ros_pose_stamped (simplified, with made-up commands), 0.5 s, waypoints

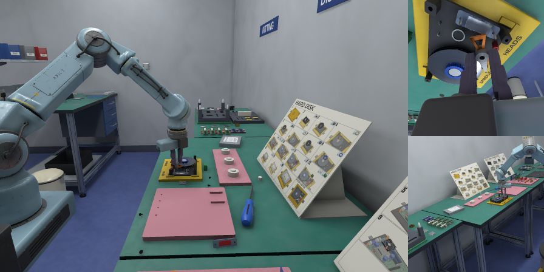R 322 -429 880, 0 0 -100, -58 82 0, 16. Base. Camera -508 -496 1219, 96 -3 -29, -3 -100 0
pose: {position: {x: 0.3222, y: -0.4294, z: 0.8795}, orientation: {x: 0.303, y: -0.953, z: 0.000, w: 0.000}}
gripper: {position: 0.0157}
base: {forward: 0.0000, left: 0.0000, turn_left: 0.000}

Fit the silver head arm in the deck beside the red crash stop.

pose: {position: {x: 0.3223, y: -0.4296, z: 0.8668}, orientation: {x: 0.303, y: -0.953, z: 0.000, w: 0.005}}
gripper: {position: 0.0000}
